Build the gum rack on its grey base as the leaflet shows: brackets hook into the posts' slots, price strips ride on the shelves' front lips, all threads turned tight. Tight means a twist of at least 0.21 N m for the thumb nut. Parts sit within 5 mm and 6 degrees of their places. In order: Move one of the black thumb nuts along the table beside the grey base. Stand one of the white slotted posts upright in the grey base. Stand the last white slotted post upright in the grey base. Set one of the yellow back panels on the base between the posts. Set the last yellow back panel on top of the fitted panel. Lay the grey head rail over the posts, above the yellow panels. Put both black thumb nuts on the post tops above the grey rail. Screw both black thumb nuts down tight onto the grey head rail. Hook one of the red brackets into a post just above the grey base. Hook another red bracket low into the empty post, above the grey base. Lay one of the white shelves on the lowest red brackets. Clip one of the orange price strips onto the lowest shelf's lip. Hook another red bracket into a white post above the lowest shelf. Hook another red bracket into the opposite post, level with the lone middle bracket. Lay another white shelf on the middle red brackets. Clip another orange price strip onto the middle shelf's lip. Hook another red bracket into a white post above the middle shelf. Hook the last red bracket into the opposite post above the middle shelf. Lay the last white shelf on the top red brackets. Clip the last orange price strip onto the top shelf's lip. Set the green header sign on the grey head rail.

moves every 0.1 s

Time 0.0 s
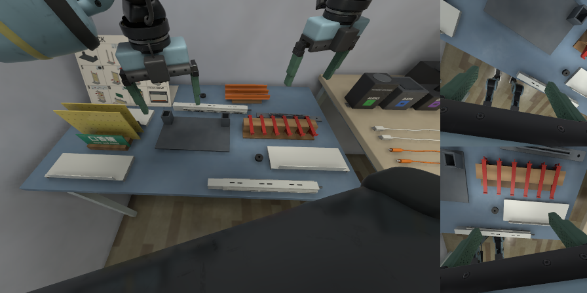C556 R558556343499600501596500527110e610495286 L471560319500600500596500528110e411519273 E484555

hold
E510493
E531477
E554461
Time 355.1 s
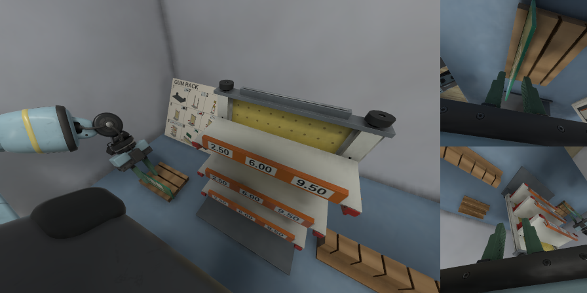C545 R574528250480590538406494465028e629526187 L438614325540588475550502587028e364542287 E529543

L500505500
hold
L500500500
hold
L500499500500500500472
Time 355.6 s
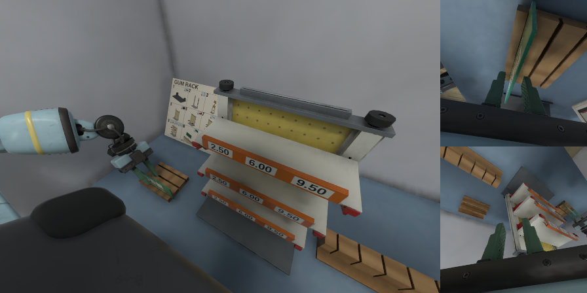C545 R574528250480590538406494465028e629526187 L438615325540588475550502587028e365543287 E529543

hold
L500500500
hold
L500498500
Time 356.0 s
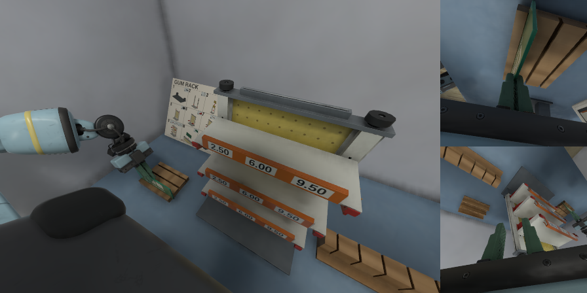C545 R574528250480590538406494465028e629526187 L438615325540588475550502587003e365543287 E529543

L500489500
L501477500
L505468498
L510463496
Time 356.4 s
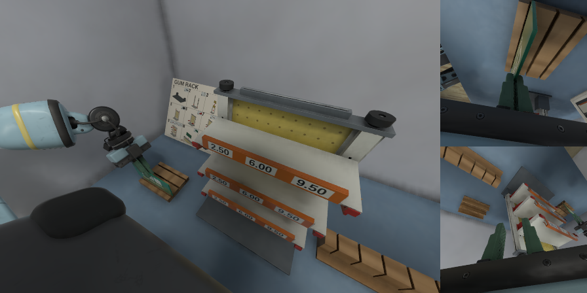C545 R574528250480590538406494465028e629526187 L439607325540588475550502587003e364541285 E529543

L516459493
L521455490
L524454486
L525455484
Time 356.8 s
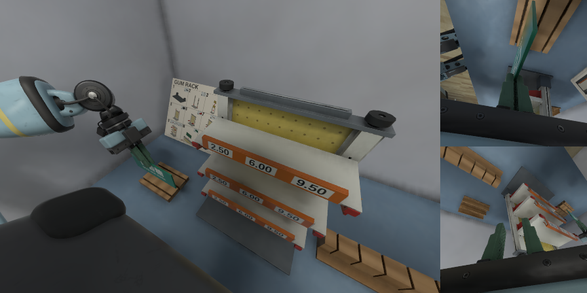C545 R574528250480590538406494465028e629526187 L447588321540588475550502587003e365541287 E529543

L525456482
L525458480
L526458479
L526459478e521506529
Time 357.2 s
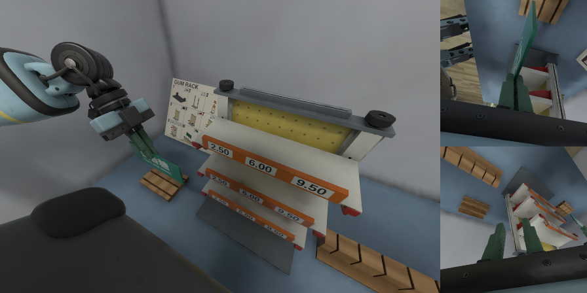C545 R574528250480590538406494465028e629526187 L458569313540588475550502587003e370544295 E529543

L527460477
L527461477
L528461477
L530461477
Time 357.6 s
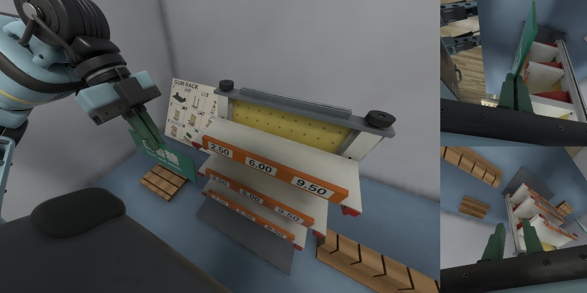C545 R574528250480590538406494465028e629526187 L468553304540588475550502586003e384545310 E529543

L532462479
Re500500500 L534463481500499500500e548477527
L537464485
L539465489500500499500
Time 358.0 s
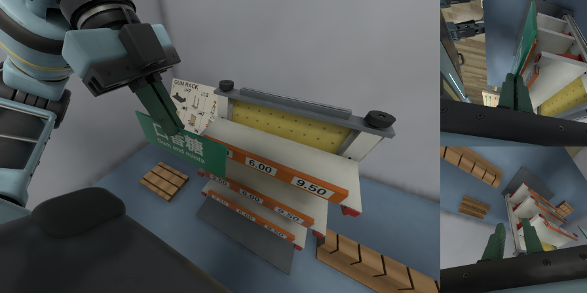C545 R574528251480590538406494465028e629526188 L485535294539589475550502587003e406536322 E529543

L541468496
L543470502
L544472509
L545475515
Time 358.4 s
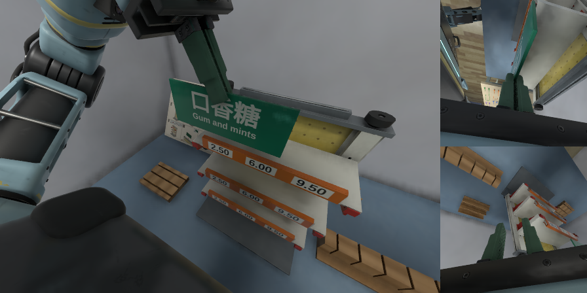C545 R574528250480590538406494465028e629526187 L503522295540588475550502587003e428525326 E529543

L544479521e534478496
L543482526e529476493
L541486530e529482493
L539491531e531488493
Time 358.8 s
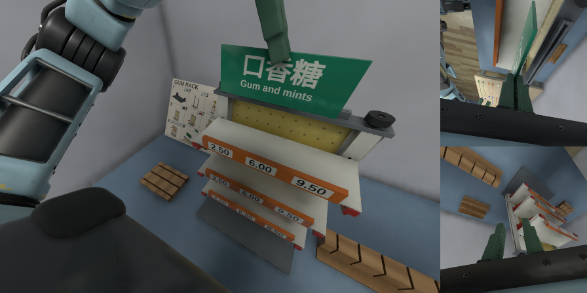C545 R574528250480590538406494465028e629526188 L522514305540588475550502587003e443516324 E529543

L531499527
L521506520
L510506512
hold
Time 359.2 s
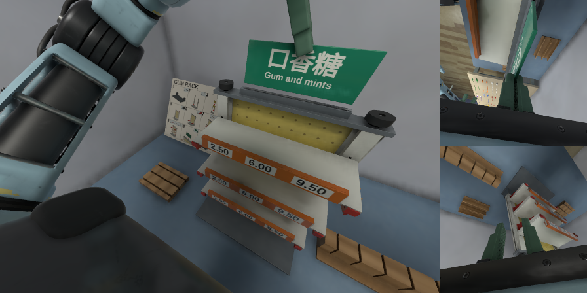C545 R574528250480590538406494465028e629525187 L532514314540588475550502587003e451515322 E529543

L500500502
hold
hold
hold
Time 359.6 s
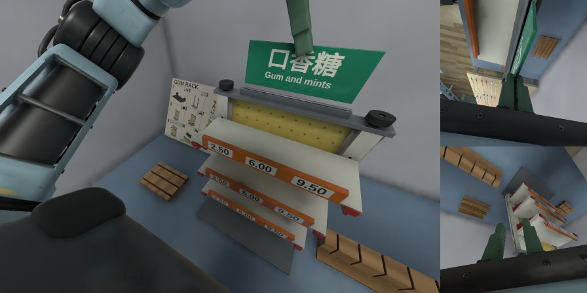C545 R574528250480590538406494465028e629526187 L532514314540588475550502587003e451515322 E529543

L499502499501500501500
L499503498501500503500
L499503498501500503500
L499503499501500503500e497494498
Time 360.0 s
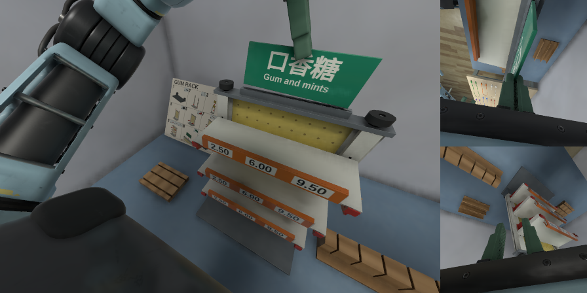C545 R574528250480590538406494465028e629526188 L531516314537590476550502587003e451515322 E529544

L499503500e495493498
L500501501e495494498
L501502502e498498499
L501501502
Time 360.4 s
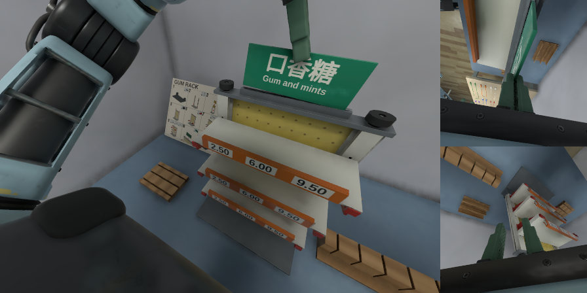C545 R574528250480590538406494465028e629526187 L531516314536590477550502587003e450512321 E529543

L501500502
L501500501
L501501499501499499500
L502503498
